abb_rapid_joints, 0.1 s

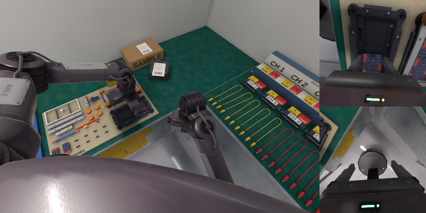R joints 0 0 -32 114 0 -114 33, 374 -33 142, 0 0 -100, 0 -100 0, 110. L joints 75 41 -109 81 -60 -7 84, 488 248 29, 0 -1 -100, 72 69 -1, 63. Torso joints 824. Camera 122 16 720, 51 11 -85, 21 -98 0
T_ROB_R: MoveAbsJ [-0.2,0.2,-32.5,114.1,-0.2,-113.8,32.6], vmax, fine, tool0;
T_ROB_R: g_MoveTo 110.0;
T_ROB_L: MoveAbsJ [75.1,41.4,-108.7,80.9,-59.9,-6.5,83.5], vmax, fine, tool0;
T_ROB_L: g_MoveTo 62.8;
Set_torso [824.4];

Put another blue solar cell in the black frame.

T_ROB_L: MoveAbsJ [75.9,42.0,-108.2,82.0,-60.9,-6.4,83.9], vmax, fine, tool0;
T_ROB_L: g_MoveTo 35.8;
